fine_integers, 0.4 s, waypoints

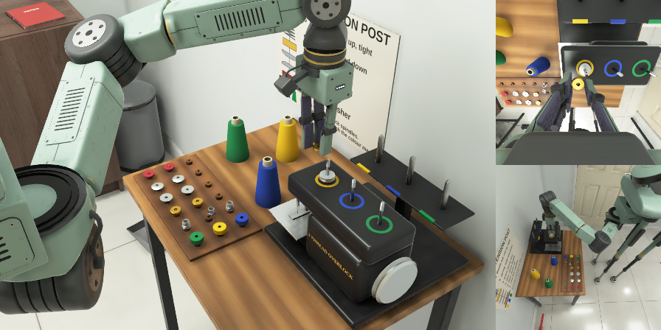R 691 65 221, 0 0 -100, -2 -100 0, 22. Base. Camera 220 -506 715, 40 70 -59, 85 -52 -3
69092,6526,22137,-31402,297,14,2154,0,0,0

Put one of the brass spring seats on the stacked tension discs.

69961,4926,21533,-31433,296,-65,1565,-5,11,0
